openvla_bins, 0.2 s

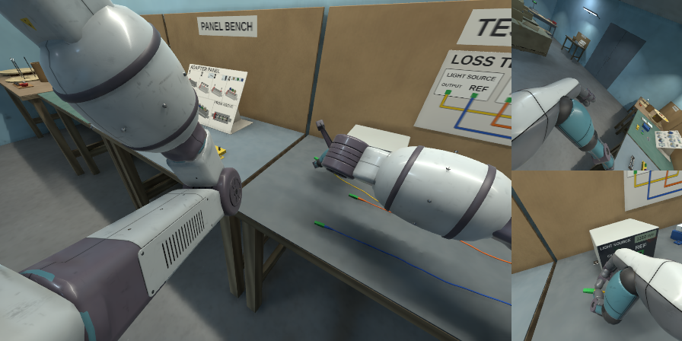R 231 -26 721, -32 24 92, 90 -24 37, 0, tips 24 46 133, 28 67 136, 9 56 79. L -392 -222 313, -33 -15 93, 93 -21 30, 119, tips 21 14 152, 30 -130 154, 6 -130 154. Base. Camera 446, 0 -82 -58

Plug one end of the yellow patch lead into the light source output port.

134 132 122 127 150 143 0 128 129 128 128 128 127 128 128 127 128 128 128 128 128 128 255 128 128 128 128 128 128 128 128 128 128 128 128
